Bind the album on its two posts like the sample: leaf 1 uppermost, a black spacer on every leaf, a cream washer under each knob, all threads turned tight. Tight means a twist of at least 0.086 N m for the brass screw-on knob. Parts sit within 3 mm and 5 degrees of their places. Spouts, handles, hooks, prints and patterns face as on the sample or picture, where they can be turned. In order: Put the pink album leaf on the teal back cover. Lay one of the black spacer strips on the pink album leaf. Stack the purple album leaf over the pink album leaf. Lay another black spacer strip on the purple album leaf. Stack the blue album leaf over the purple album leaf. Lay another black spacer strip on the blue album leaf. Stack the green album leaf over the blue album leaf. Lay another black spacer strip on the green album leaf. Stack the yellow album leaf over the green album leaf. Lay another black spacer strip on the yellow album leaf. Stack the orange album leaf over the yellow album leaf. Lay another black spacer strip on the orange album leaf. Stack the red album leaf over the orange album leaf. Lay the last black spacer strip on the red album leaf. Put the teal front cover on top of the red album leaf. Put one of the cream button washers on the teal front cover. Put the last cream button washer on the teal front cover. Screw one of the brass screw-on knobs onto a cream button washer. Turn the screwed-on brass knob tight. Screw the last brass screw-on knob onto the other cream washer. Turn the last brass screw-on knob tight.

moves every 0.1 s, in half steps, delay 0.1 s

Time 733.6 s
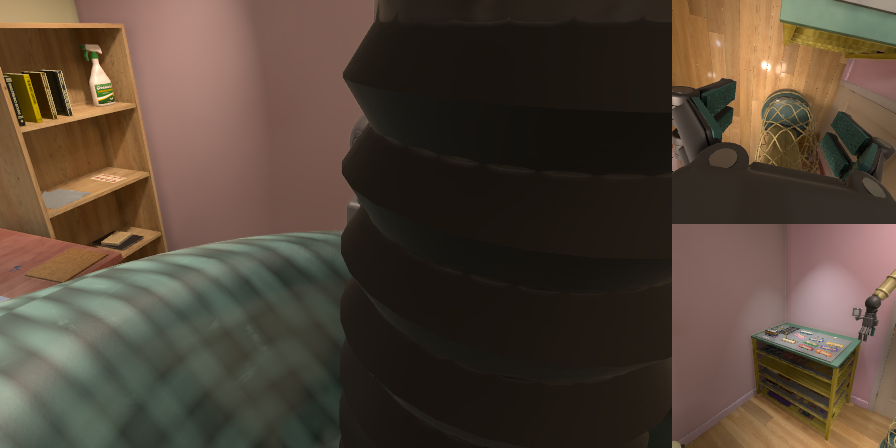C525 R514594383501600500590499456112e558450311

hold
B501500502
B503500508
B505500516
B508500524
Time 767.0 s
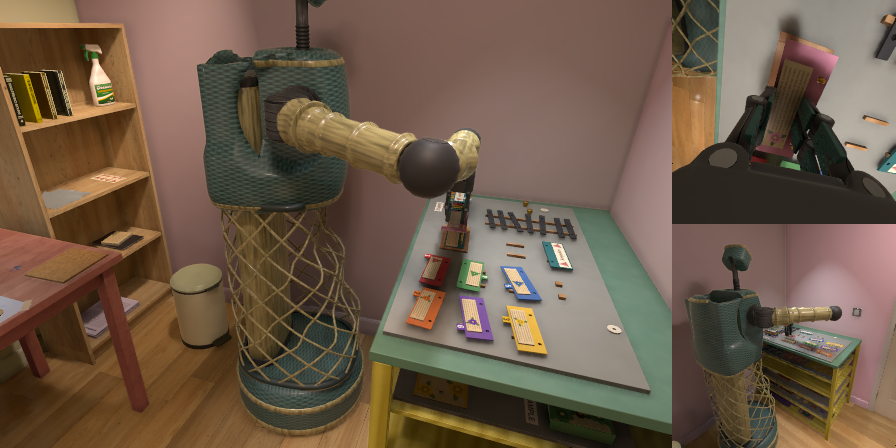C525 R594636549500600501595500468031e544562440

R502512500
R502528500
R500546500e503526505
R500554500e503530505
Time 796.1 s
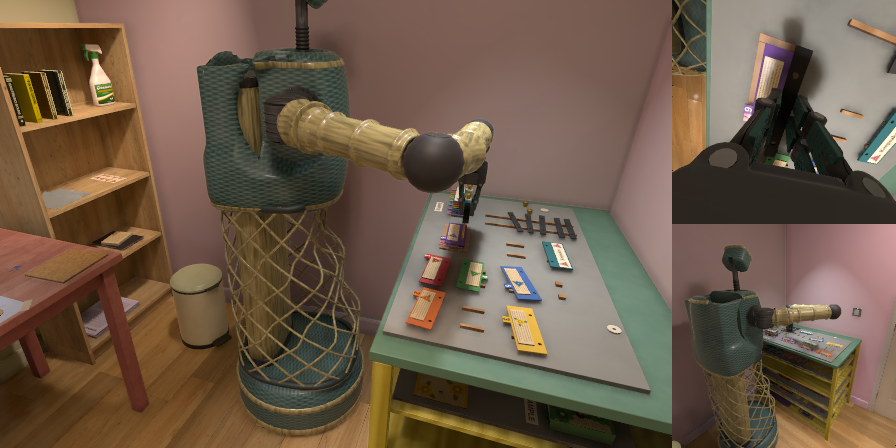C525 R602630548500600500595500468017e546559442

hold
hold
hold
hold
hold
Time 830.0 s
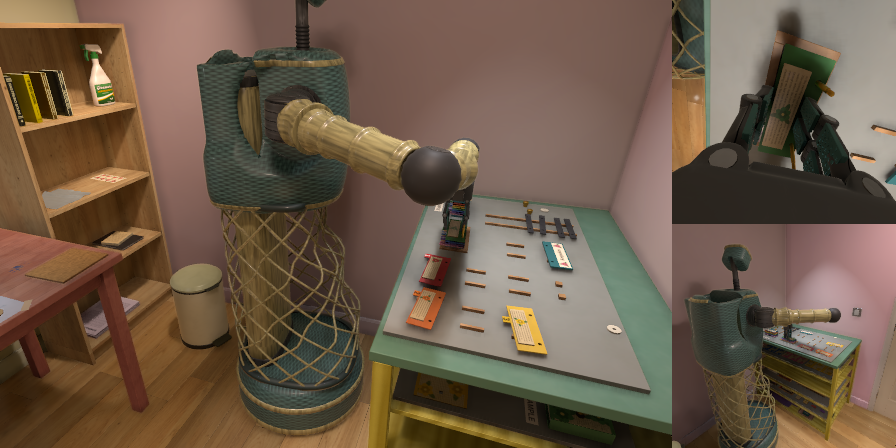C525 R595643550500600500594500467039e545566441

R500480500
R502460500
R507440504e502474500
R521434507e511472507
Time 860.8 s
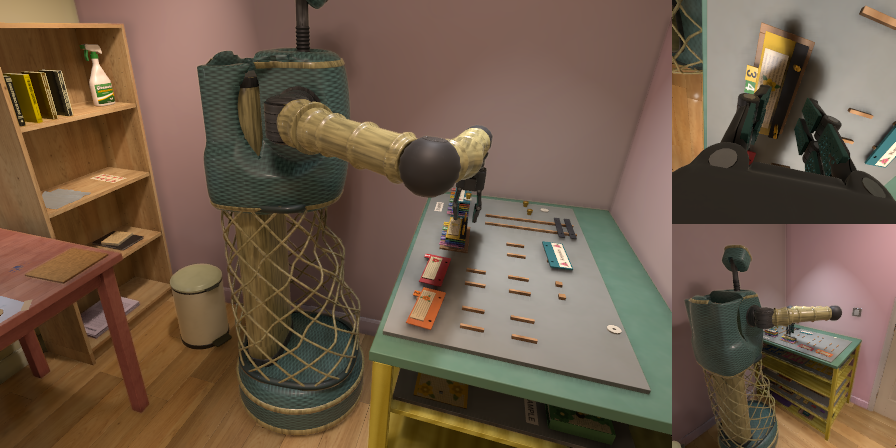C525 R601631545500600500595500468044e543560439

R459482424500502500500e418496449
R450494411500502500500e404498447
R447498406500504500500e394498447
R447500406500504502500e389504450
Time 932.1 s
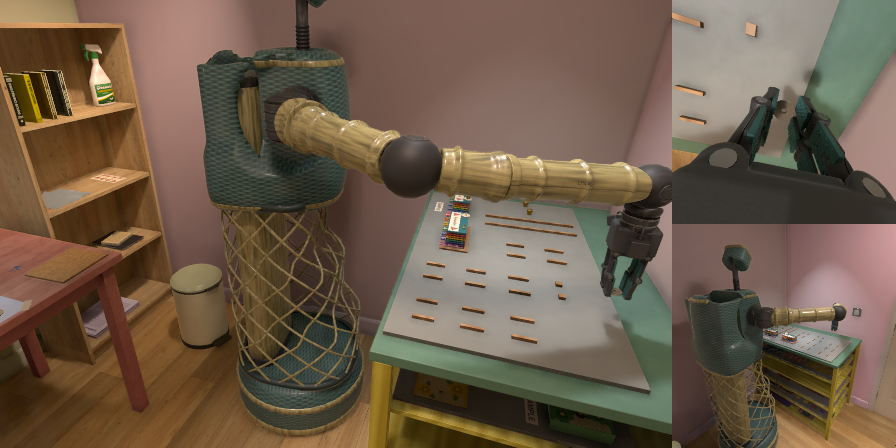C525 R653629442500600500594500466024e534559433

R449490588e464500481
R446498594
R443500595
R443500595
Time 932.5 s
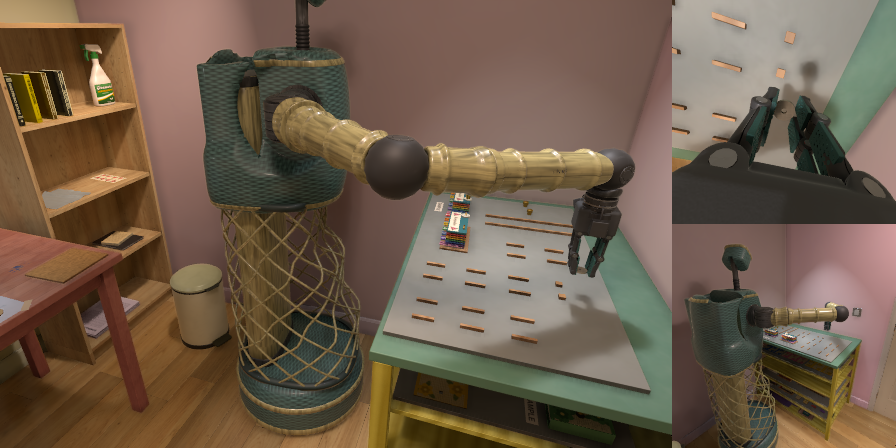C525 R642627460500600499594499466024e526558429

R443500595502498500500e483500492
R443502595e485506492
R444502593e491506496
R446500594e498498500
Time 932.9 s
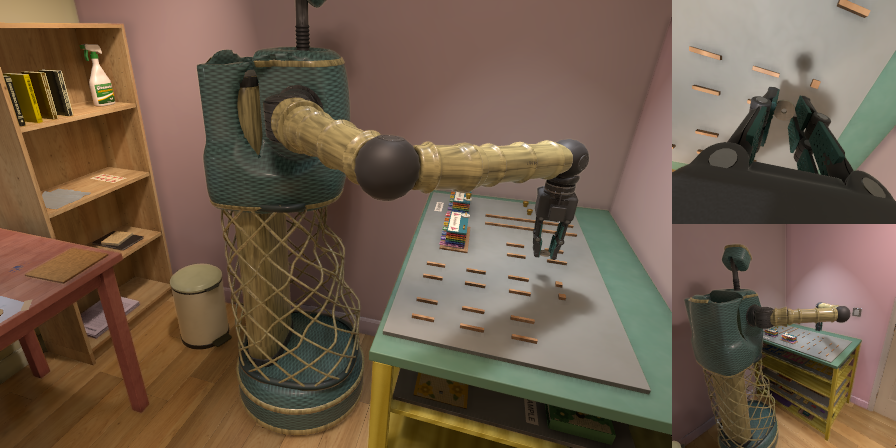C525 R631627478501600499594499467024e522557427

R445502596e502504500
R445498596
R443500595
R443502595e517504508
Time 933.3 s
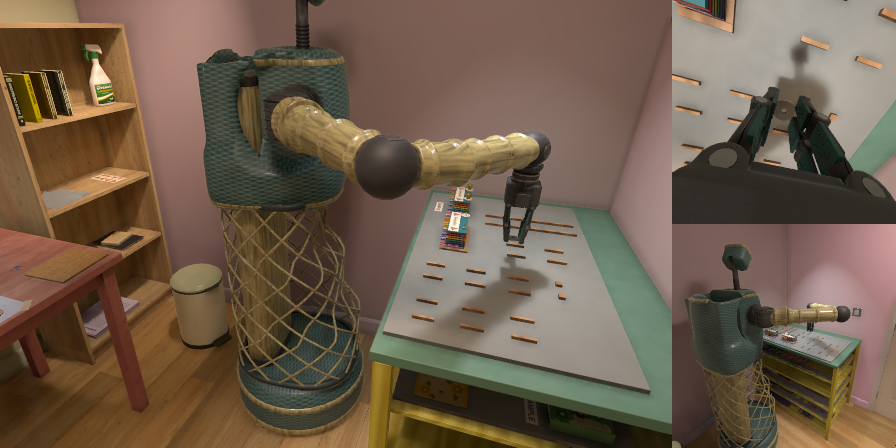C525 R618626500501600500594499467024e522557427

R445502596
R445502596
R446502594e533500518
R450508586
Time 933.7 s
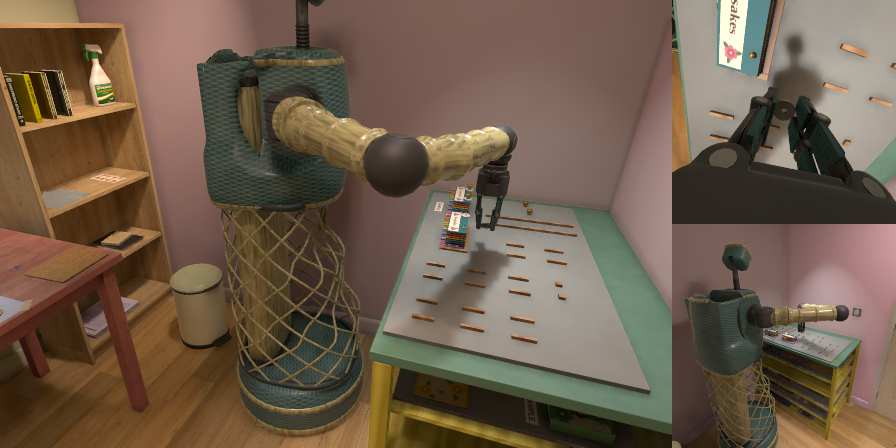C525 R605627520501600500594499467024e526557429

R457516574e533512518
R473520549e525512515
R485524525e512512509
R494516509e502508500
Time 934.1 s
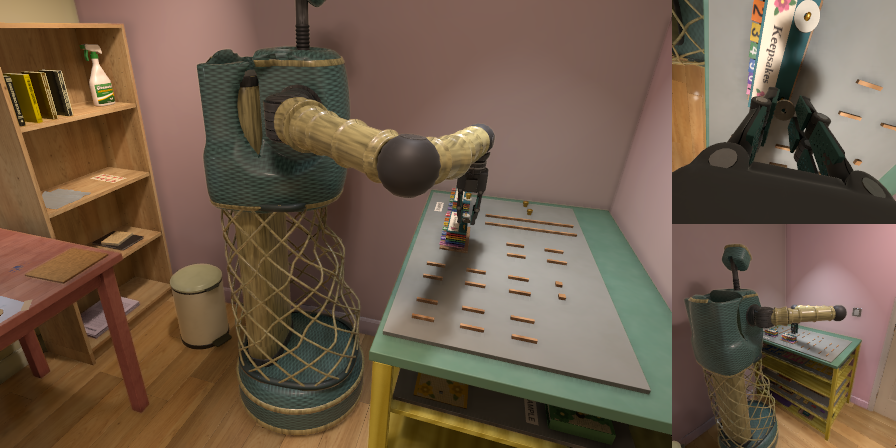C525 R598630534500600500594500467024e532558432

Re500502500
hold
hold
hold
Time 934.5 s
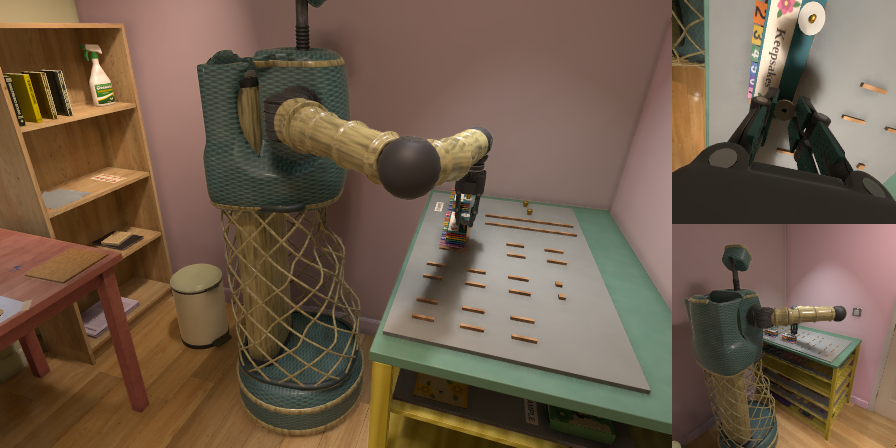C525 R597632534500600500594500467024e533559433

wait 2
R500502500500498500500
R502504500
R502508500
R501510502
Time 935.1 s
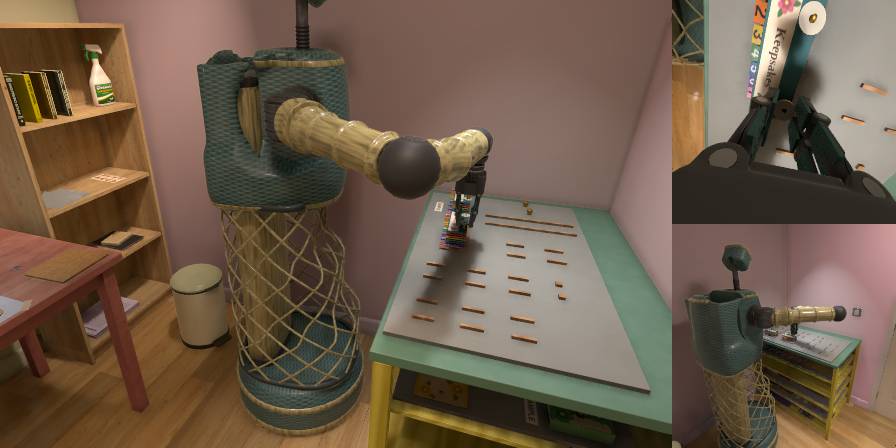C525 R597632534500600500595500468024e533559433

R500510502
R500508500
R500510500
R500510502
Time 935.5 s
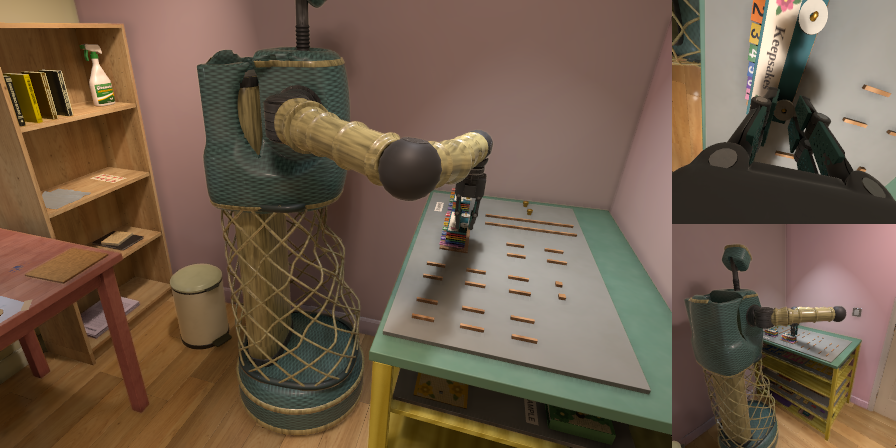C525 R597634534500600500595500468024e533560433

R500510502
R500508500
R500506500
hold
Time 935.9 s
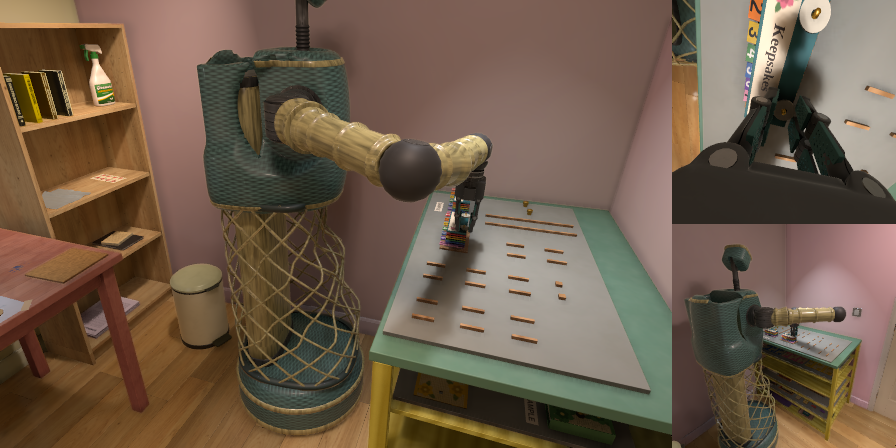C525 R598636534500600500595500468024e533561433

hold
hold
R500500502500500500511
hold
hold
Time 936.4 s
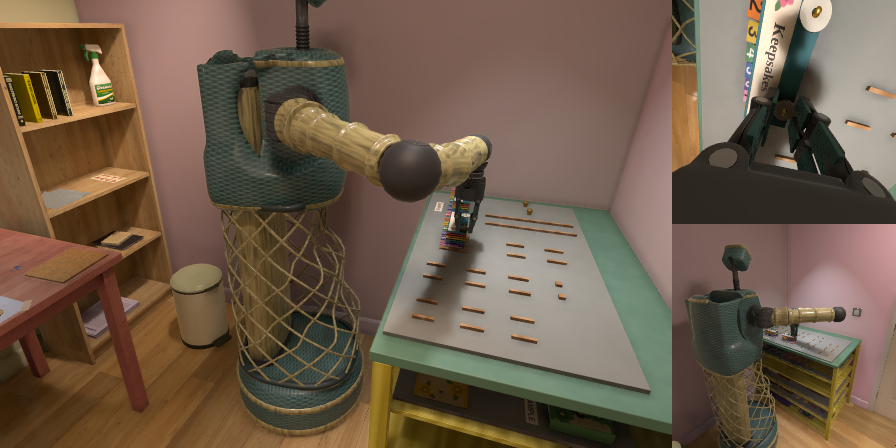C525 R597637534500600500595500468025e533561433

R500500500e498510500
R500492500
R501480502
R510466511
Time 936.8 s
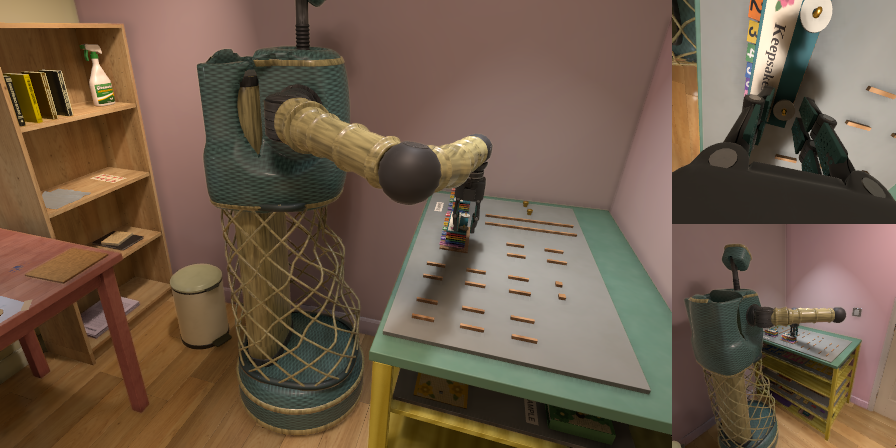C525 R597636534500600500595500468036e533562433

R523454524500498500500
R543458544500492500500e551486533
R561476561500484502500
R573490570500476500500e583496564
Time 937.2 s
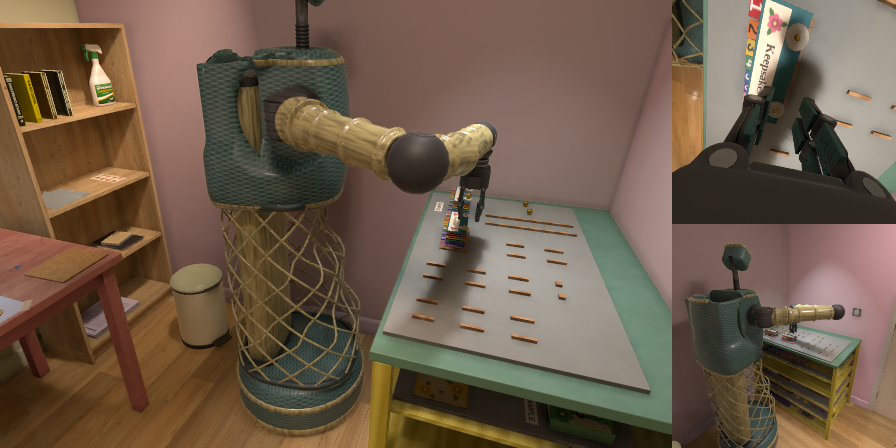C525 R602628539500600501595500470036e539558437

R576496575500466500500e582498568
R578498577500460498500e581502574
R580498577500456498500e579500579
R578500577500454498500e573504580
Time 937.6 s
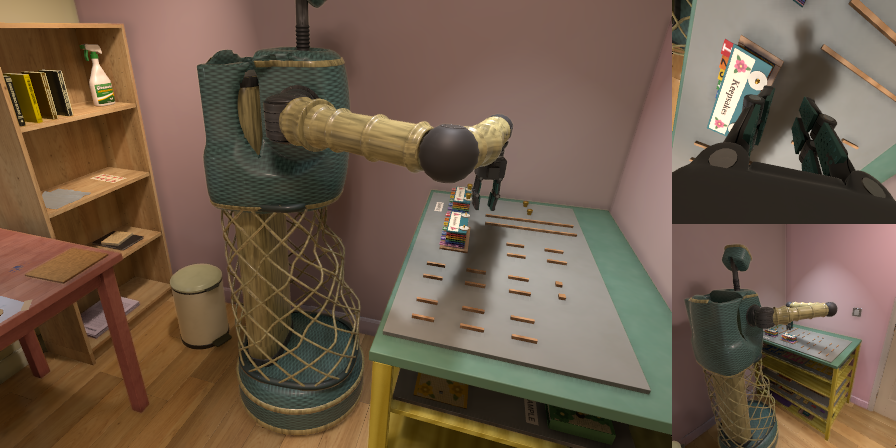C525 R619627555499600500600501493036e557557451

R580500577500454498500e569504581
R578502577500456498500e564506584
R580500577500456498500e561502587
R578502577500454498500e556504588
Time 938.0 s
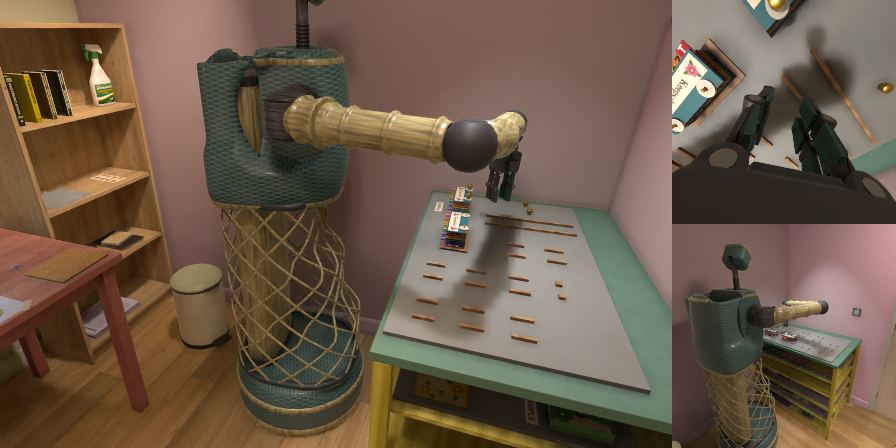C525 R636627571499600500596501527036e572558469

R580498577500454498500e552504591
R578500577500458498500e549504594
R578500575501462496500e544504595
R580500576501468496500e541502599
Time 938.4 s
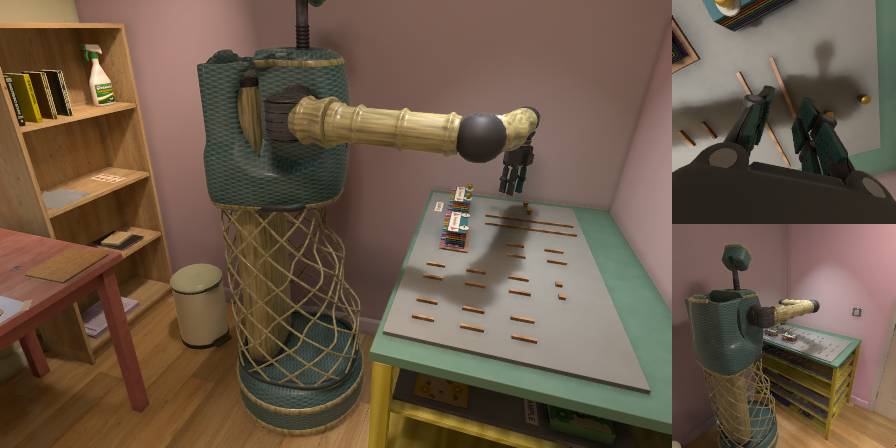C525 R653627588498600500582501557036e584559490

R580500576500478498500e538504606
R578500575499488498500e533506607
R573502572e527506608
R563512561
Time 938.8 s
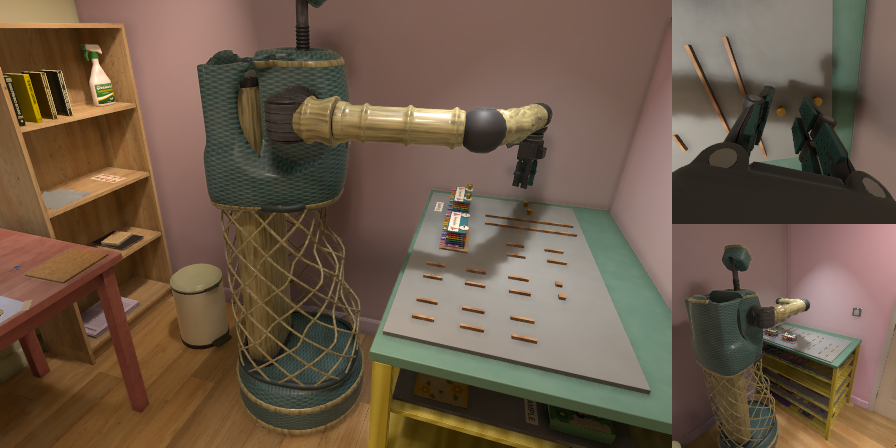C525 R670627604498600500571501570036e592560513

R547528545
R529548526e503532544
R514568510e499544520
R506570500
